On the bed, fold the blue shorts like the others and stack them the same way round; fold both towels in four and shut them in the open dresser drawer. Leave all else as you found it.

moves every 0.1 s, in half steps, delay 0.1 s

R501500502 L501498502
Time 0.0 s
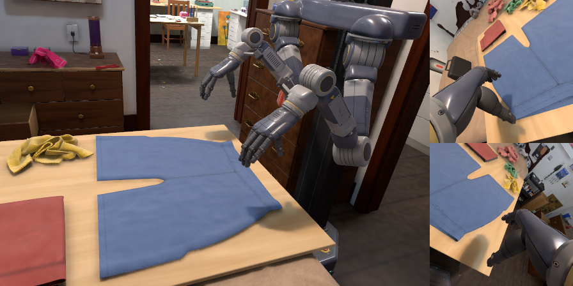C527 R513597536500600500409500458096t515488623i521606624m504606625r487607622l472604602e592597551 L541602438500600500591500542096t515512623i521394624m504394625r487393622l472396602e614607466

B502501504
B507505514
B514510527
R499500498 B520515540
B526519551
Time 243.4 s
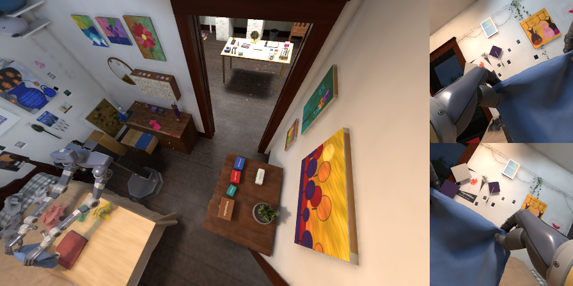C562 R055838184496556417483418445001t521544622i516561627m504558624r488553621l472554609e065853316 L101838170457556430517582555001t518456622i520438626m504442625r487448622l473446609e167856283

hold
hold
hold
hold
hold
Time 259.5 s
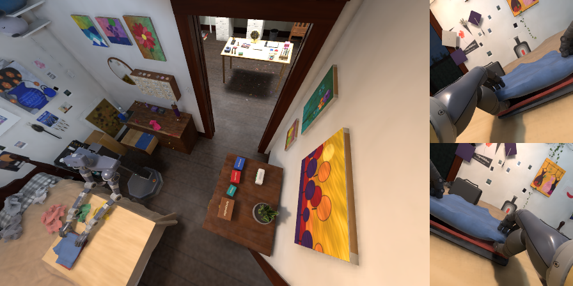C562 R064929208497573431475433430034t515522624i521571625m504572625r487572621l472574609e080919339 L109929192459573445524567570035t515479624i521428625m504428625r487428621l472425609e177917305

R505494509t500497500i500503500m500503500r500503500l500503500 L503494509t500503500i500497500m500496500r500496500l500497500
R504494511t500494500i500506500m500506500r500506500l500506500 L504496513t500506500i500495500m500494500r500494500l500495500
R504494515t500497500i500503500m500503500r500503500l500503500 L506494515t500504500m500497500r500497500l500497500
R506492517t500494500i500507500m500506500r500506500l501505500 L506494517t500506500i500494500m500495500r500494500l500495500
R508494517t500497500i500503500m500503500r500503500 L506492517t500503500i500497500m500497500r500497500l500497500
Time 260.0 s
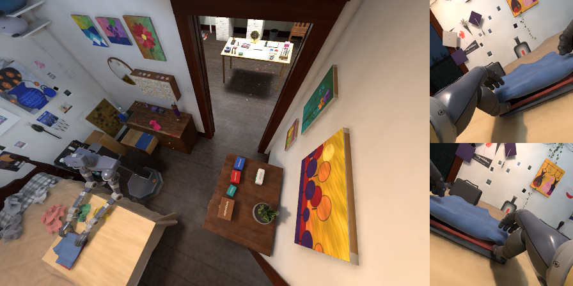C562 R065928211497573432475433430047t515516624i521577625m504578625r487578622l472581609e080921341 L110928195459573445524567570048t515485624i521422625m504421625r487421621l472419609e178919307

R507494519t500494500i500506500m500505500r500505500l500505500 L507494519t500505500i500495500m500495500r500495500l500497500
R507492521l500503500 L509494522l500497500
R508494526r500503500l500502500 L508494526l500497500
R512494530 L510492530
R513490534 L511490534
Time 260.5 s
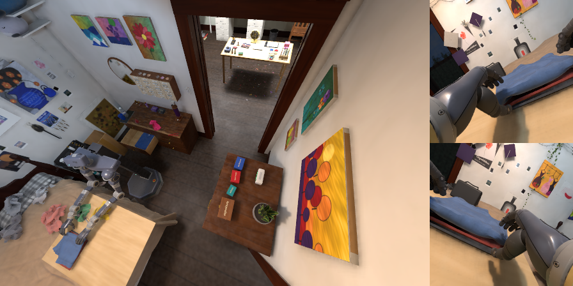C562 R067926217497573432475433430060t515509624i522584625m504584625r487585622l472586609e082925347 L112926201459572445524567570059t515490624i521416625m504416625r487415621l472413609e180923313

R513486534 L513486536
R514476539 L512476540
R516466541 L514466543e515512518
R514454541 L514454541
R513446536 L513446536
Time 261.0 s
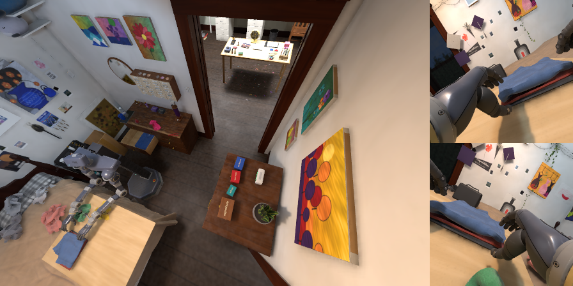C562 R070920227497573431475433430060t515509624i522585625m504584625r487585622l473587609e085928354 L115920211459572445524567570060t515490624i521416625m504416625r487415621l472413609e183927320

R510448528 L508448527
R507456519 L505456519
R505474509 L504474511
R504490503
hold
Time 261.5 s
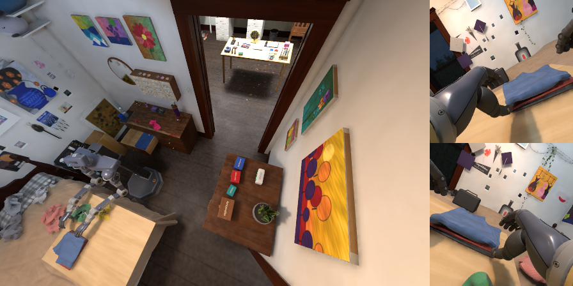C562 R072910232497573432475433430060t515509624i522585625m504584625r487585622l473587609e085928354 L117909217459573445524567570060t515490624i521416625m504416625r487415621l472413609e183927320

R500498502 L500498500
hold
R500492502e496492499 L500492502e498492498
R500480502e496480499 L500480502e500480498
R500466502e498466500 L502466502e500466498
